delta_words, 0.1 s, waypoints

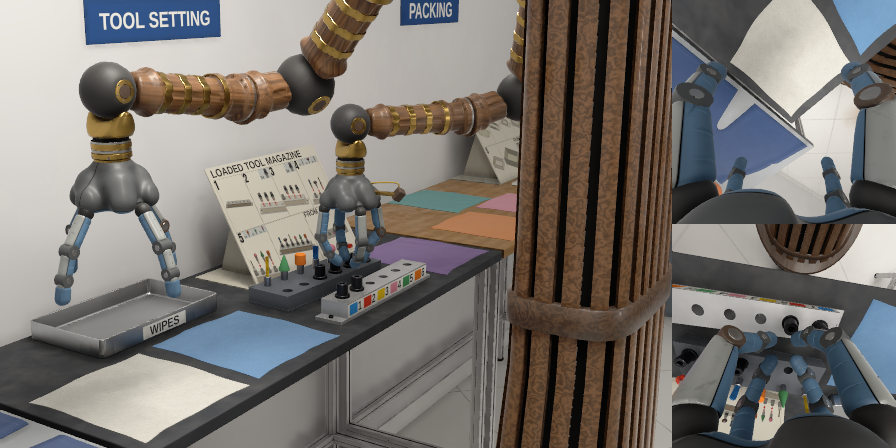R 28 540 1890, 0 100 0, -94 0 -35, 35, tips 0 -27 178, 27 0 179, 0 27 179, -27 0 179. L -333 417 1358, 0 100 0, 55 0 84, 195, tips 0 110 179, 110 0 179, 0 -110 179, -110 0 179. Base. Camera 648, 0 24 97, 100 0 0

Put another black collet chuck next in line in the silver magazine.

R left 30 down 1 away 34 ccw 1 close 1t500500500i501500500m500500500r500500500 L right 0 B500500500
